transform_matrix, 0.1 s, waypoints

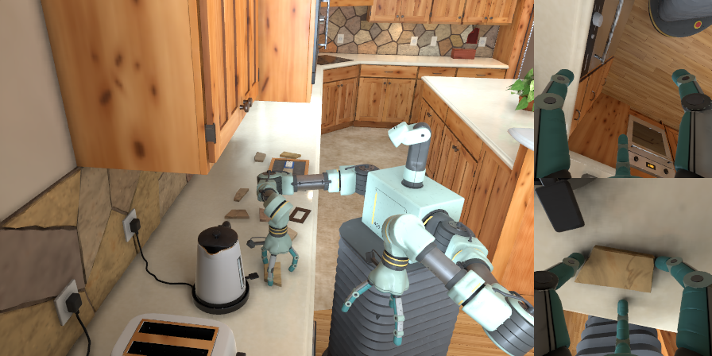R 463 -84 16, 0 0 -100, -66 -75 0, 100, tips 0 -68 146, 50 30 147, -42 24 146. L 363 321 147, 17 5 -98, -89 -42 -18, 142, tips 0 82 147, 71 -41 147, -71 -41 147. Base. Camera 901 911 891, -33 -83 -44, -93 37 1
right matrix: 0.751 -0.660 0.002 0.463 -0.660 -0.751 0.003 -0.084 0.000 -0.003 -1.000 0.016; gripper: 0.100; thumb: 0.000 -0.068 0.146; index: 0.050 0.030 0.147; middle: -0.042 0.024 0.146
left matrix: 0.426 -0.888 0.174 0.363 -0.904 -0.424 0.051 0.321 0.028 -0.179 -0.983 0.147; gripper: 0.142; thumb: 0.000 0.082 0.147; index: 0.071 -0.041 0.147; middle: -0.071 -0.041 0.147
base: 0.000 0.000 0.000

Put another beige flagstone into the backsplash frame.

right matrix: 0.751 -0.660 0.002 0.463 -0.660 -0.751 0.002 -0.085 0.000 -0.003 -1.000 0.016; gripper: 0.097; index: 0.051 0.030 0.147; middle: -0.037 0.021 0.146
left matrix: 0.425 -0.888 0.174 0.363 -0.905 -0.423 0.048 0.320 0.031 -0.178 -0.984 0.147
